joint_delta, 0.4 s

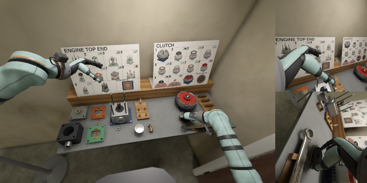R joints -3 29 13 103 80 -78 -53, 409 -375 837, 35 -18 -92, 52 86 3, 34, tips 13 6 105, 13 69 105, 5 36 60. L joints 58 65 -36 123 80 -61 108, 479 88 1195, 6 -78 -62, -100 -4 -4, 81, tips 13 10 103, 18 -89 104, 3 -89 105. Torso joints 315. Base. Camera 105 -12 1447, 69 -11 -71, -14 -99 1

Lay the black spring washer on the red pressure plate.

R500515501522510486530485t500503500i500497500m500500499 B500500500
